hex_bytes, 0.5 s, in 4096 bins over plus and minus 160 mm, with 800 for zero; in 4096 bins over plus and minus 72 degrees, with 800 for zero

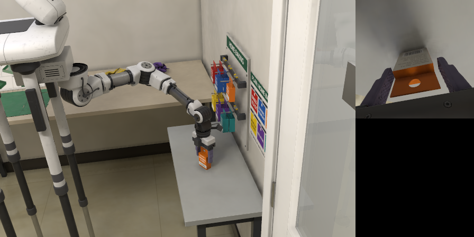R 54 1035 1488, 0 100 0, 60 -1 -80, 74. Base. Camera 1093, -3 48 87, 100 7 0

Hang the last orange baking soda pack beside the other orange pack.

80A8058198049E980453A800800800
